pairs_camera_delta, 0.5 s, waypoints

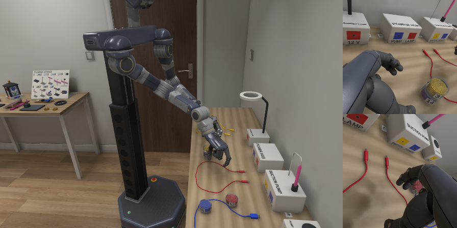R 220 223 1019, -7 96 27, 77 23 -59, 67, tips 15 6 125, 24 88 126, 6 88 125, -10 41 65, -21 39 59. L 229 126 1251, -18 87 -45, -96 -6 26, 69, tips 15 -5 124, 23 -88 125, 6 -89 125, -10 -40 66, -21 -39 60. Base. Camera 729, -5 -91 -42

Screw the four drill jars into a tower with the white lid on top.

R: position x=+18 y=+54 z=-95 rotation rx=-10.0 ry=-40.9 rz=-16.5 grip=+1 thumb thumb_x=+0 thumb_y=+0 thumb_z=+0 index index_x=+0 index_y=+1 index_z=+0 middle middle_x=+0 middle_y=+1 middle_z=+0 ring ring_x=+0 ring_y=-1 ring_z=+0 little little_x=+0 little_y=+0 little_z=+0 | L: position x=-16 y=+64 z=-45 rotation rx=-0.1 ry=-0.4 rz=+0.0 grip=+1 thumb thumb_x=+0 thumb_y=+1 thumb_z=+0 index index_x=+0 index_y=+0 index_z=+0 ring ring_x=-1 ring_y=+0 ring_z=+0 little little_x=+0 little_y=+0 little_z=+0 | base forward=+0 left=+0 turn_left=+0.0
